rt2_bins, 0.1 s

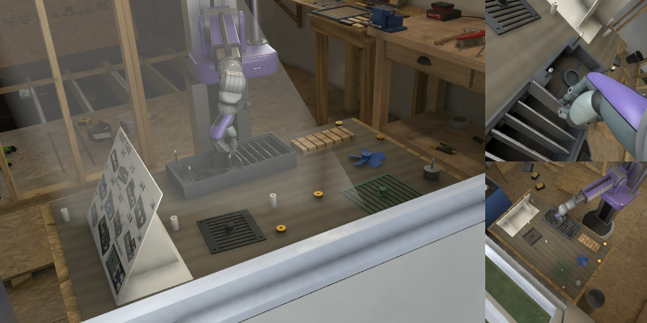R 614 -128 87, -6 35 -94, 19 -92 -35, 0, tips 16 39 122, 24 53 121, 6 52 123, -8 28 64, -17 31 56. Base. Camera 2099 -446 870, -85 20 -48, 27 96 -7

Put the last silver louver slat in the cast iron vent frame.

0 128 128 128 128 128 128 255 128 128 128 128 128 128 128 128 128 128 128 128 128 128 128 128 128 128
